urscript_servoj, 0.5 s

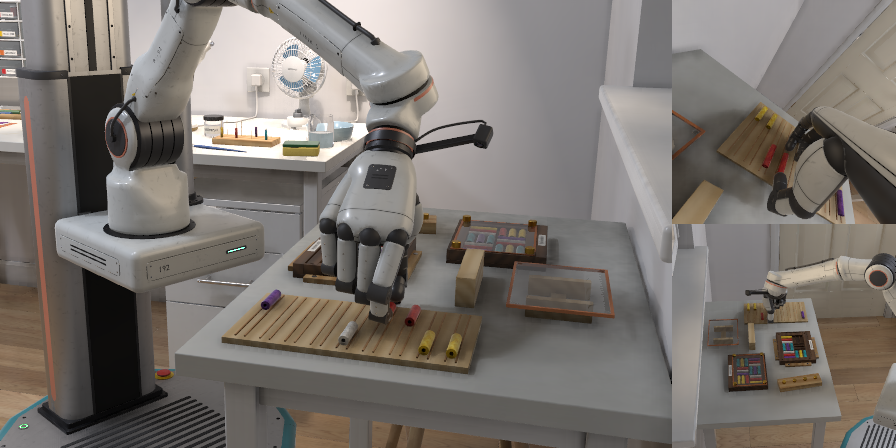R joints 0 32 85 -58 61 67, 749 -101 13, -1 0 -100, 49 -87 -1, 26, tips 23 33 155, 23 100 156, 9 62 105, -14 57 94, -30 56 84. Torso joints 313. Base. Camera 1339 -787 377, -68 68 -27, 71 71 1
servoj([-0.0055, 0.5556, 1.4752, -1.0093, 1.0609, 1.1747])
rq_move(206)
set_thumb([0.023, 0.033, 0.155])
set_index([0.023, 0.100, 0.156])
set_middle([0.009, 0.062, 0.105])
set_ring([-0.014, 0.057, 0.094])
set_little([-0.030, 0.056, 0.084])
set_torso([0.313])
set_base([0.000, 0.000, 0.0000])

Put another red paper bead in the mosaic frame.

servoj([-0.0063, 0.5539, 1.4806, -1.0149, 1.0554, 1.1857])
rq_move(224)
set_thumb([0.024, 0.040, 0.155])
set_index([0.024, 0.094, 0.156])
set_middle([0.008, 0.061, 0.106])
set_ring([-0.014, 0.057, 0.093])
set_base([0.000, 0.000, 0.0001])
